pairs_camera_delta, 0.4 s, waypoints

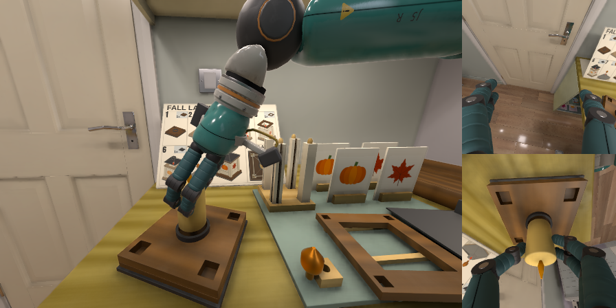R -60 64 247, -43 83 34, -29 23 -93, 38, tips 0 -27 145, 12 27 147, -12 28 147. L -472 -126 89, -15 44 89, 98 -6 20, 126, tips 0 75 145, 12 -74 147, -12 -74 147. Base. Head 0 14. Camera 215, 0 -97 -24

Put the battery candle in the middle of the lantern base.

R: position x=+0 y=+12 z=+3 rotation rx=-0.3 ry=+0.1 rz=-0.3 grip=-15 thumb thumb_x=+0 thumb_y=+15 thumb_z=-5 index index_x=+0 index_y=-13 index_z=-3 middle middle_x=+0 middle_y=-13 middle_z=-3 | L: position x=+0 y=+0 z=+0 | base forward=+0 left=+0 turn_left=+0.0
